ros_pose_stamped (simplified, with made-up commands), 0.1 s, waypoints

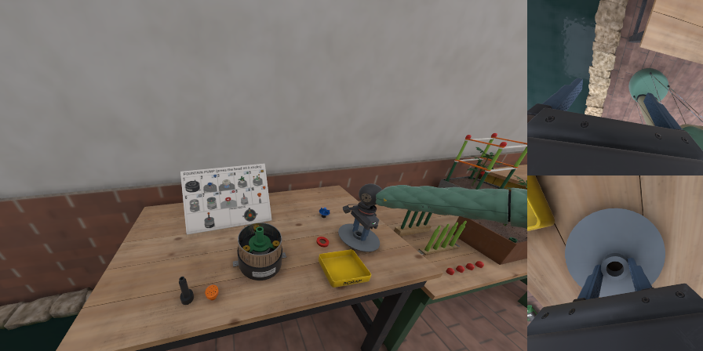R 679 -582 33, 0 0 -100, 100 -2 0, 45. L 387 576 343, 0 0 -100, 0 -100 0, 110. Base. Camera 147 -20 641, 88 -19 -44, -21 -98 0
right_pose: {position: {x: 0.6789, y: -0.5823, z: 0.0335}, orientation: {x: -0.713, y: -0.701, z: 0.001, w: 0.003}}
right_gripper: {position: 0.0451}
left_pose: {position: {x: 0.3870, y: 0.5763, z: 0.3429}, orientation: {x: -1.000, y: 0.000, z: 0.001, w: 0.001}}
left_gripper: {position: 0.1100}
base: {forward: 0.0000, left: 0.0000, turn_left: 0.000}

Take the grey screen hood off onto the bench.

right_pose: {position: {x: 0.6799, y: -0.5822, z: 0.0228}, orientation: {x: -0.710, y: -0.704, z: -0.001, w: 0.003}}
right_gripper: {position: 0.0355}
left_pose: {position: {x: 0.3866, y: 0.5772, z: 0.3426}, orientation: {x: -1.000, y: 0.000, z: 0.000, w: 0.001}}
base: {forward: 0.0000, left: -0.0001, turn_left: -0.001}
